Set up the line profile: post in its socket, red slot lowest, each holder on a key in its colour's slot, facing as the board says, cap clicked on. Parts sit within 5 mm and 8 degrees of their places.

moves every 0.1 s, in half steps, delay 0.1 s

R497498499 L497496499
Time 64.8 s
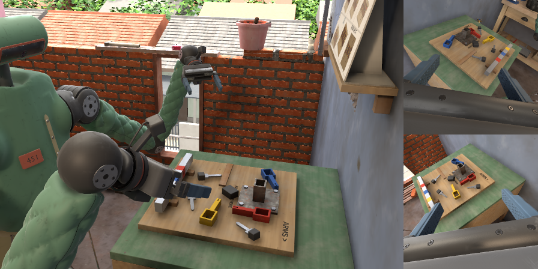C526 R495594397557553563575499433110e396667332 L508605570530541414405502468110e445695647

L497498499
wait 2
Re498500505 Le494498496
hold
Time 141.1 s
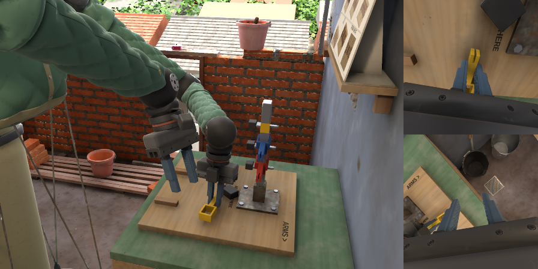C526 R495609414527593474431500428042e420494337 L513656465494599485592500460013e487609596

L482378508503514501500
L486374509501534502500
L492382507501554502500
L498394507500568500500
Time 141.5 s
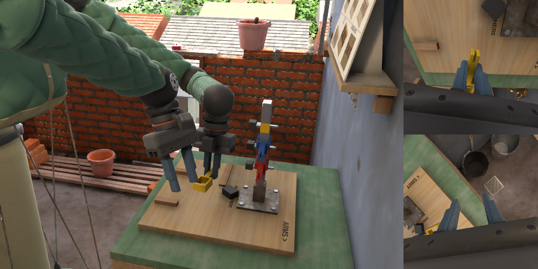C526 R495609414527593474431500428042e420494337 L510632467492599486587500450013e494600597

L504404505500576500500
L508414504500582500500
L513422502500584500500
L518430502500584500500
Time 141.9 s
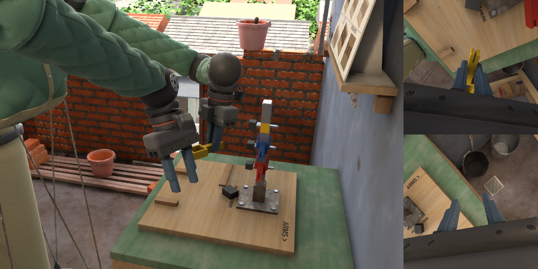C526 R495609414527593474431500428042e420494337 L511612469487599492549500413013e503588594

L520438502502584499500
L522442501502584499500
L525444500500584500500
L530448500500586500500
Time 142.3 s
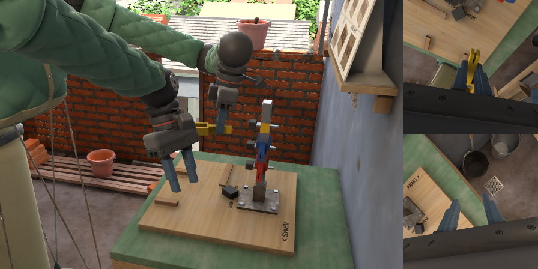C526 R495609414527593474431500428042e420494337 L515600469485599502491500400013e510577589

L531452498500584500500
L537454496500586500500
L539458495500586500500
L543462496499586498500
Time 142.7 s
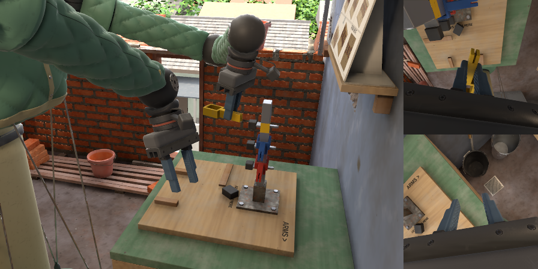C526 R495609414527593474431500428042e420494337 L523590469488599510436500424013e515568584

L543464496499584498500
L546466492500584500500
L550468491500584500500
L549476489500576500500e518434490
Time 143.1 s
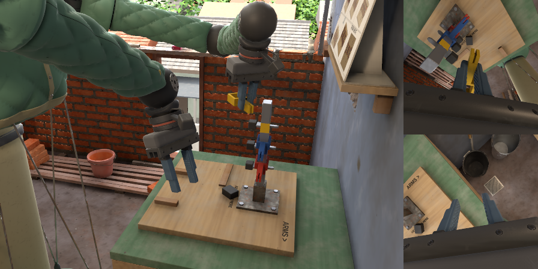C526 R495609414527593474431500428042e420494337 L533583468496599515403500475013e518559581

L543482489500564500500e519408500
L533488493499544498500e514424497
L524494496497528499500e507460491
L511498496498512501500e504486488
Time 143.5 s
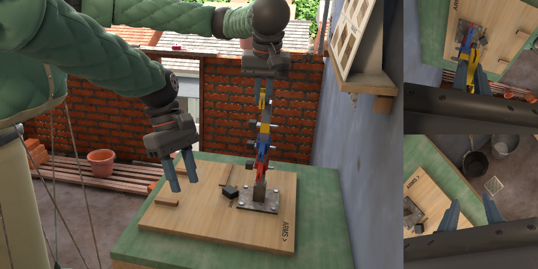C526 R495609414527593474431500428042e420494337 L542580466503599515402500520013e521543582

L501498497500504500500
hold
hold
hold
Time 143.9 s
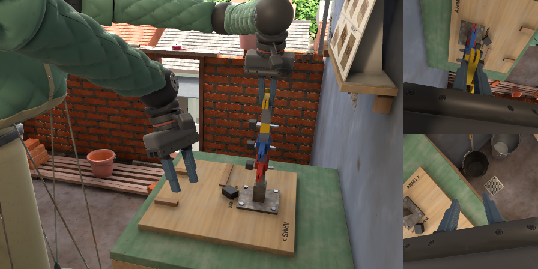C526 R495609414527593474431500428042e420494337 L544580466504599515403500526013e521540582

hold
hold
L495496498
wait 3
L496500499e502500489
L496504499e502490495
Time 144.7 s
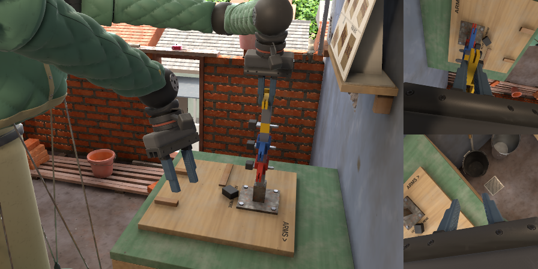C526 R495609414527593474431500428042e420494337 L544580466504599515403500526013e522540582

L496512499e503490490
L496524499e502498493
L496544499e501510491
L497560499
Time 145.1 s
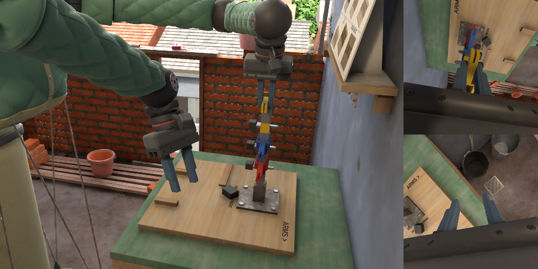C526 R495609414527593474431500428042e420493337 L544583466504599515403500526013e522538582

L497564499
L497556499
L496538499
L496518499
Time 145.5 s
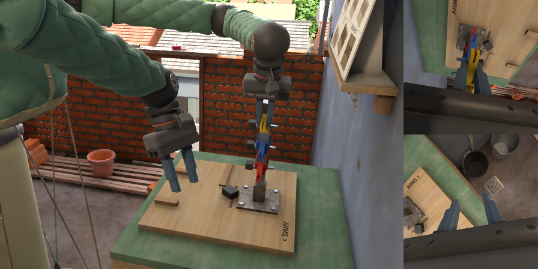C526 R495609414527593474431500428042e420494337 L544596466504599515403500526013e521543583

hold
hold
L497498499
hold
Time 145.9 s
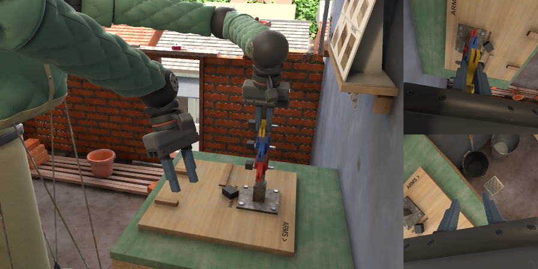C526 R495609414527593474431500428042e420494337 L544599466504599515403500526013e521544583

L497498499500500500519
hold
hold
hold
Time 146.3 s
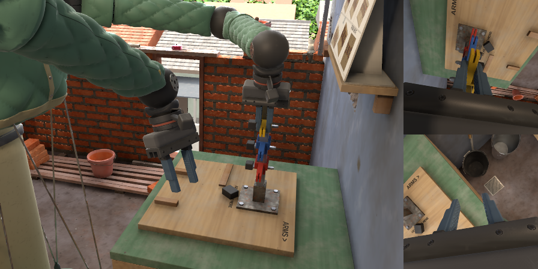C526 R495609414527593474431500428042e420494337 L544599466504599515403500526019e521544583

L495494498
L494488494
L489478487
L478464478496498501500
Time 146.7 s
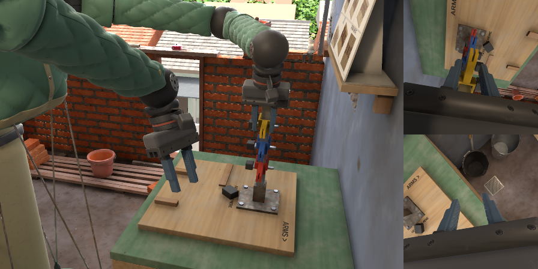C526 R495609414527593474431500428042e420494337 L544598465504599515403500526032e521544582

L460454476492492503500
L434466493480478503500
L415488517468464505504
L413520543459456504500
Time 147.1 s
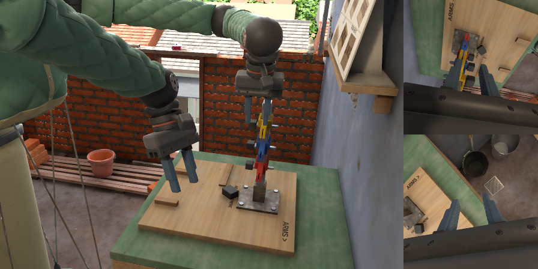C526 R495609414527593474431500428042e420494337 L536591462502600508402501519032e521543583

L428544555458452502507
L444564558457452498500
L458574555458452496503
L472582552459454491500
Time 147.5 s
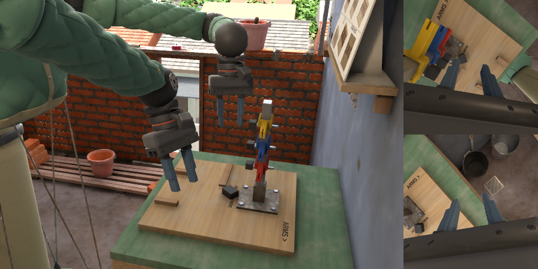C526 R494609414527593474431500428042e419494337 L521599472504598480401501487039e511553608

L483584548462458488503
L495596546465460485500e429540586
L506600540469464485500
L515608531476470487500
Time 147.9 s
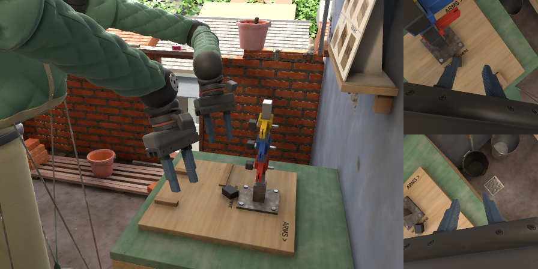C526 R495609414527593474431500428042e419494337 L518617482521588457410500456045e495562631

L522612520483478489500
L524602507491488493500e483548493
L520586497
L514558493
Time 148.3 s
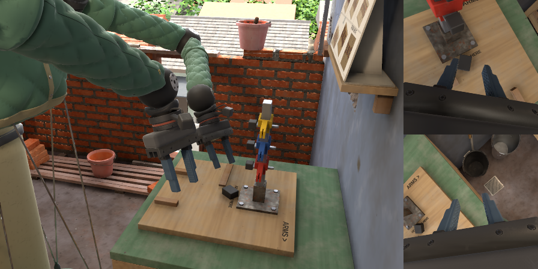C526 R495609414527593474431500428042e419494337 L522640487535580451418500442045e486572637

L506536494
L501512497
L497502499
hold
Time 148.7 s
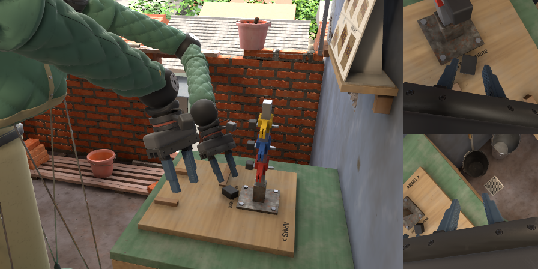C526 R495609414527593474431500428042e420494337 L525649486535580451419500442045e486576635

hold
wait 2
L499496498
hold
hold
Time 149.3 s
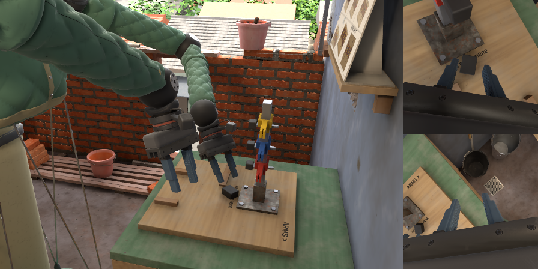C526 R495609414527593474431500428042e420494337 L525649486535580451419500442045e486576634

L498498501
hold
hold
L499506496
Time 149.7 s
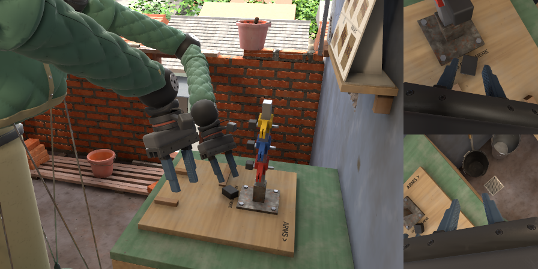C526 R495609414527593474431500428042e420494337 L525649486535580451419500442045e486576634

L500516494
L501530491500498500500
L504538488
L504540488
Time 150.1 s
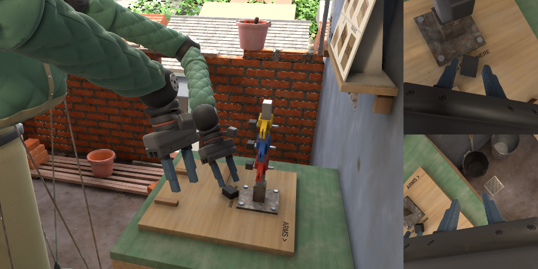C526 R495609414527593474431500428042e420494337 L526654485535580451419500441045e486579633

L503532490e509516478
L502518493
L501506496
L497502499
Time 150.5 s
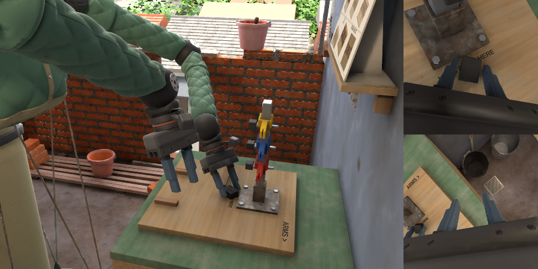C526 R495609414527593474431500428042e420494337 L527660483535580451419500441045e486582630

hold
hold
L498498501500500500460
L497498499500500500460
L497496499500500500460
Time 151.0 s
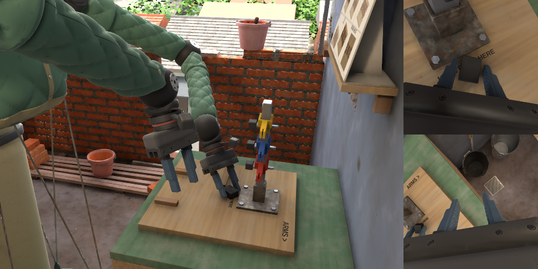C526 R495609414527593474431500428042e420494337 L527660483535580451419500441045e486582630

L497496499500500500460
L498496501500500500490
L498498501500500500490
L497498499502500499490
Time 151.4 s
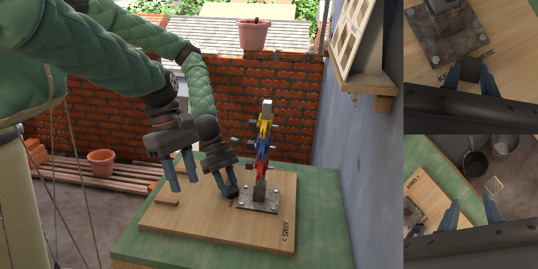C526 R495609414527593474431500428042e419494337 L527660483535580451419500441033e486582630

hold
hold
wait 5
L496496501
hold
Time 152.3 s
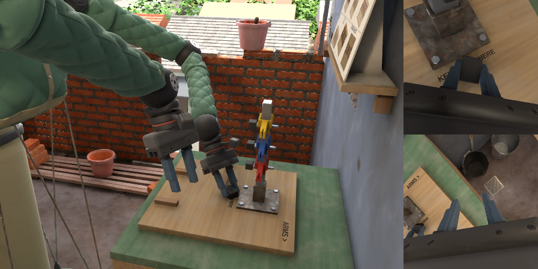C526 R495609414527593474431500428042e420494337 L527660483535580452419500441033e486582629

hold
L497498499
hold
L497496499
L496484499
L492468501
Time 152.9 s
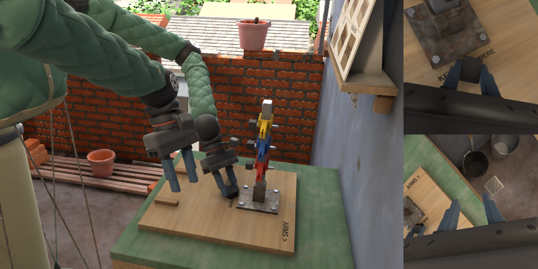C526 R495609414527593474431500428042e420494337 L527660483535580452419500441033e486582630

L483440500500504500500
L472414499500510500500
L468394500500520500500e517440517
L466382499500530500500e520426521
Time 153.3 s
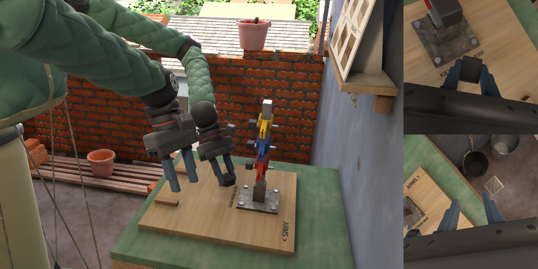C526 R495609414527593474431500428042e420494337 L523647483533580450416500445033e487578632

L473376497500536500500e519424519
L481372494500542500500e520426514
L493376492501544502500e520434508
L503374490499544503500e521438499
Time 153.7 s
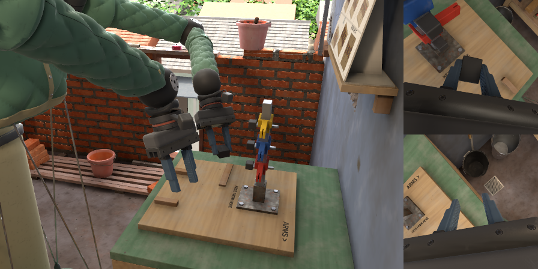C526 R495609414527593474431500428042e420494337 L519622483519580443405501469033e490562638

L518374490498544501500e524444490
L528380488500542500500
L540380486500542500500
L552388484500540500500
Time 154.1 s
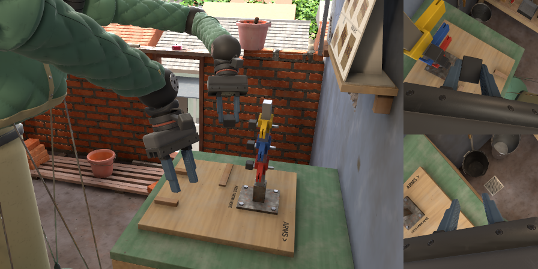C526 R495609414527593474431500428042e419494337 L524597481501580440400500499033e493550638

L564400484500536500500
L576410482500530500500
L576442482500520500500
L571474484500510500500e534502446
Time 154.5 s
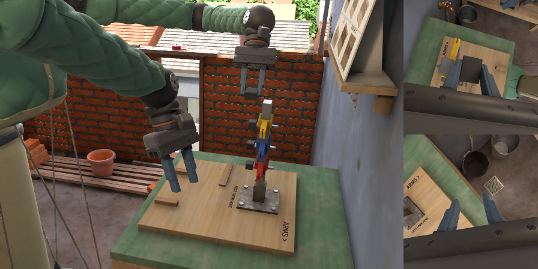C526 R495609414527593474431500428042e419494337 L538578478486580441403500523033e500545629

L545502490e522504465
L518516496
L502514499
hold
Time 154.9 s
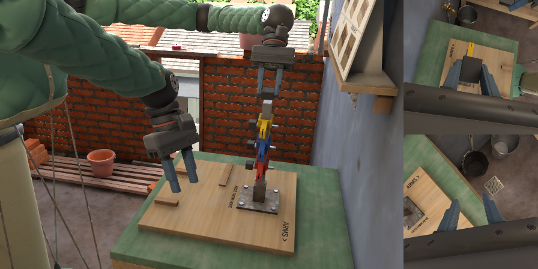C526 R495609414527593474431500428042e419494337 L547579476484580442403499526033e504545624

hold
hold
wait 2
L496498499
L495500498
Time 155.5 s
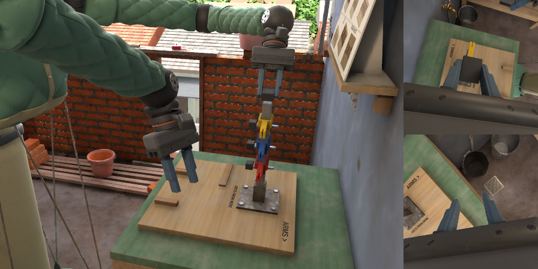C526 R495609414527593474431500428042e419494337 L547579476484580442403500525033e504545624

L495504498
L495506498
L497508499
L497508499
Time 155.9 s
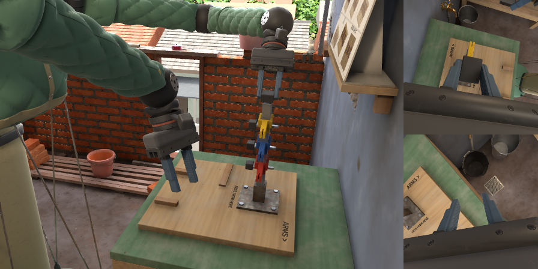C526 R495609414527593474431500428042e419494337 L547580476484580442403500525033e504546624

L496508499
L496508499
L496510499
L497516497
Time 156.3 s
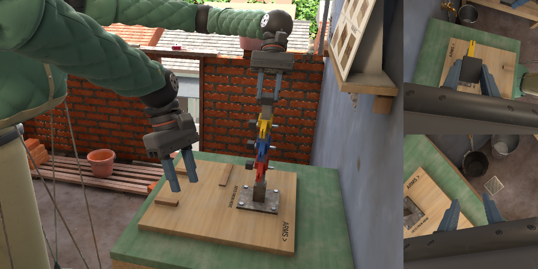C526 R495609414527593474431500428042e419494337 L547582476485580442403500525033e504546624

L497520497500500500500
L497524497
L497528497
L497498499
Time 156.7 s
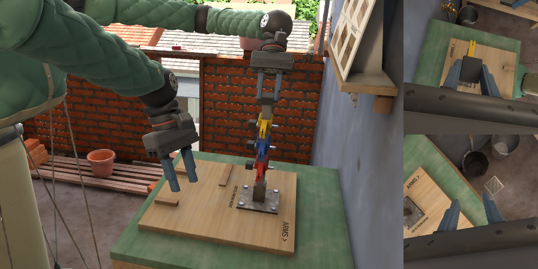C526 R494609414527593474431500428042e420494337 L547582476485579441403501526033e504547624

hold
hold
L493494498
hold
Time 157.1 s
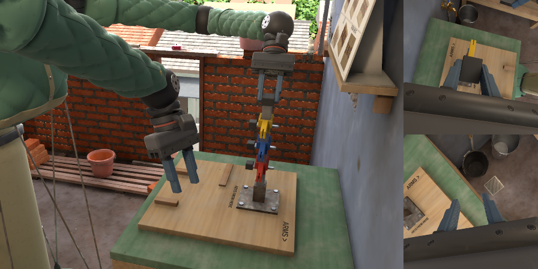C526 R495610414527593474431500428042e419494337 L547583476484580442403500525033e504547624

hold
L496494499
L495492498
L495486498
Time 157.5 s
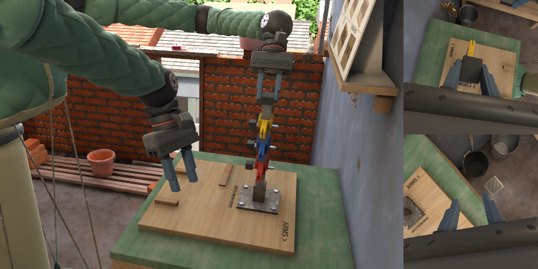C526 R495609414527593474431500428042e419494337 L547582476485580442403500525033e504547624

L495482498
L496482499
L496486499
hold
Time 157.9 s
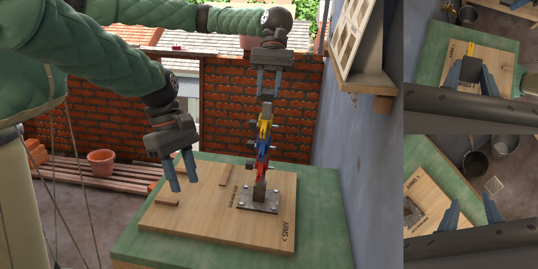C526 R495609414527593474431500428042e419494337 L546579476485580442403500526033e504546624

hold
hold
L497500499
L497504499497500499500
